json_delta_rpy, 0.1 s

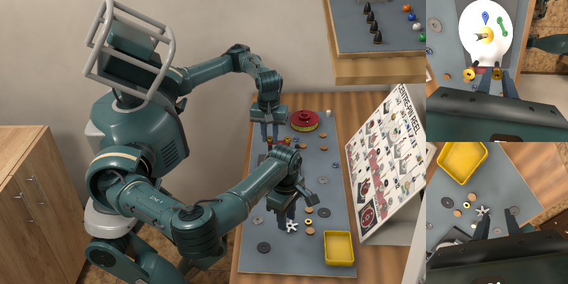R 445 -177 104, 0 0 -100, -51 -86 0, 33. L 393 164 113, -1 0 -100, -98 19 1, 23. Base. Camera 452 -965 976, -17 78 -60, 99 13 -11

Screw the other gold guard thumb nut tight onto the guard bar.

{"left": {"position": {"x": 0.0, "y": 0.1, "z": 0.0}, "rotation": {"roll": -0.4, "pitch": 0.1, "yaw": -11.9}, "grip": 0.13}}
